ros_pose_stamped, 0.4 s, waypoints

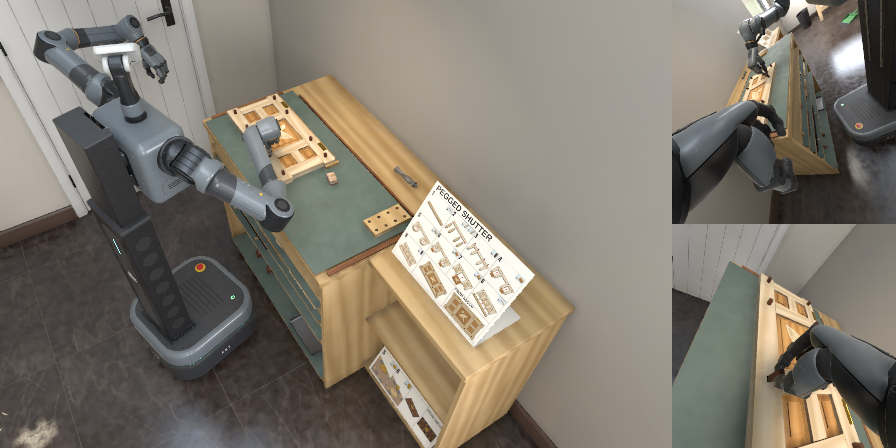R 469 -97 902, 2 1 -100, 66 75 2, 0, tips 16 37 124, 24 56 125, 6 45 63, -14 43 56. L 368 452 1004, 0 0 -100, -17 99 0, 20, tips 17 -21 107, 26 -72 109, 6 -44 75, -13 -40 67. Base. Camera -488 -1356 2294, 47 45 -76, 69 -73 0
right_pose: {position: {x: 0.4687, y: -0.0969, z: 0.9017}, orientation: {x: 0.355, y: 0.935, z: 0.007, w: 0.006}}
right_gripper: {position: 0.0000}
right_thumb: {thumb_x: 0.0160, thumb_y: 0.0366, thumb_z: 0.1236}
right_index: {index_x: 0.0243, index_y: 0.0559, index_z: 0.1249}
right_middle: {middle_x: 0.0056, middle_y: 0.0451, middle_z: 0.0635}
right_ring: {ring_x: -0.0136, ring_y: 0.0429, ring_z: 0.0563}
left_pose: {position: {x: 0.3679, y: 0.4521, z: 1.0043}, orientation: {x: -0.086, y: 0.996, z: -0.002, w: 0.001}}
left_gripper: {position: 0.0202}
left_thumb: {thumb_x: 0.0170, thumb_y: -0.0211, thumb_z: 0.1073}
left_index: {index_x: 0.0263, index_y: -0.0718, index_z: 0.1089}
left_middle: {middle_x: 0.0056, middle_y: -0.0440, middle_z: 0.0745}
left_ring: {ring_x: -0.0131, ring_y: -0.0402, ring_z: 0.0666}
base: {forward: 0.0000, left: 0.0000, turn_left: 0.000}

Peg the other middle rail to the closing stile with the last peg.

right_pose: {position: {x: 0.4683, y: -0.0968, z: 0.8866}, orientation: {x: 0.356, y: 0.934, z: 0.007, w: 0.006}}
right_gripper: {position: 0.0005}
right_thumb: {thumb_x: 0.0200, thumb_y: 0.0498, thumb_z: 0.1195}
right_index: {index_x: 0.0233, index_y: 0.0427, index_z: 0.1194}
right_middle: {middle_x: 0.0056, middle_y: 0.0451, middle_z: 0.0634}
right_ring: {ring_x: -0.0135, ring_y: 0.0429, ring_z: 0.0563}
left_pose: {position: {x: 0.3681, y: 0.4524, z: 1.0041}, orientation: {x: -0.086, y: 0.996, z: -0.002, w: 0.001}}
left_gripper: {position: 0.0201}
left_thumb: {thumb_x: 0.0170, thumb_y: -0.0214, thumb_z: 0.1072}
left_index: {index_x: 0.0258, index_y: -0.0710, index_z: 0.1088}
left_middle: {middle_x: 0.0056, middle_y: -0.0433, middle_z: 0.0744}
left_ring: {ring_x: -0.0131, ring_y: -0.0407, ring_z: 0.0666}
